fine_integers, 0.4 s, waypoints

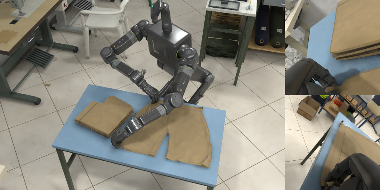R 297 135 16, -3 7 -100, -48 88 8, 0, tips 13 47 121, 23 56 125, 3 58 125, -13 52 122, -28 54 110. L 705 269 15, 0 0 -100, -71 71 0, 0, tips 17 -45 122, 21 -58 126, 5 -54 124, -12 -51 122, -27 -53 109. Base. Camera 1363 1259 1565, -47 -54 -70, -75 66 -1
29725,13542,1621,7697,-30277,-1151,0,1300,4711,12088,2298,5634,12532,321,5843,12512,-1263,5244,12197,-2771,5396,10966,70518,26947,1526,11994,-29026,55,0,1726,-4497,12175,2107,-5831,12607,483,-5394,12420,-1219,-5059,12211,-2743,-5250,10947,0,0,0

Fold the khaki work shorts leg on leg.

29574,13673,2221,7706,-30271,-1111,0,2090,8012,9984,1896,3238,11339,431,4454,11905,-1255,5181,12176,-2760,5405,10965,70141,27276,3026,12129,-28989,11,0,2126,-7850,10050,1906,-3052,11298,505,-4354,11891,-1218,-4935,12207,-2735,-5210,10946,9,-3,-4
